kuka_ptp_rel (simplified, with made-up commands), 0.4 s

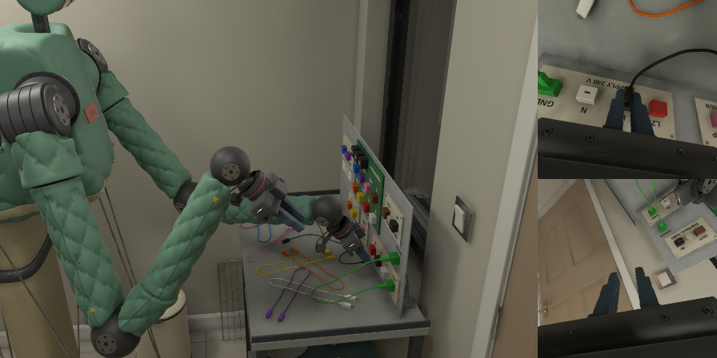R joints 12 19 10 135 17 -102 26, 665 -400 368, 72 -7 -69, 29 93 21, 24. L joints 32 -10 -35 73 -11 -76 38, 903 -167 88, 58 0 -81, -1 100 0, 10. Torso joints 913. Base. Camera 501 -1434 983, 8 90 -44, 99 -10 -2

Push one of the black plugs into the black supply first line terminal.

R: PTP_REL {A1 0.04, A2 0.00, A3 -0.04, A4 -0.13, A5 -0.02, A6 0.06, A7 -0.01}
L: PTP_REL {A1 0.83, A2 -0.21, A3 0.13, A4 -1.78, A5 -0.23, A6 1.43, A7 0.19}
L: GRIP(0.0)
